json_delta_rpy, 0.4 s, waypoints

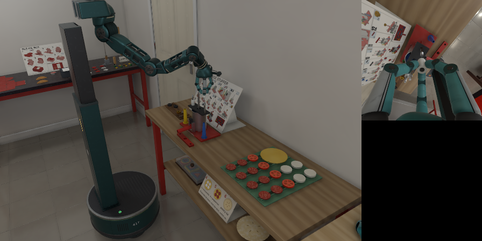R 477 -418 285, -1 1 -100, -100 0 1, 15, tips 0 -16 152, 14 8 152, -12 7 152. Base. Camera -345 -1714 906, 40 79 -46, 88 -48 -5

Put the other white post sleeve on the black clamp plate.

{"arm": {"position": {"x": 1.5, "y": -3.5, "z": -22.0}, "rotation": {"roll": -0.5, "pitch": -0.5, "yaw": -0.1}, "grip": 0.00, "thumb": {"thumb_x": 0.0, "thumb_y": 9.4, "thumb_z": -4.4}, "index": {"index_x": -13.2, "index_y": -7.5, "index_z": -7.1}, "middle": {"middle_x": 13.0, "middle_y": -7.4, "middle_z": -7.9}}}
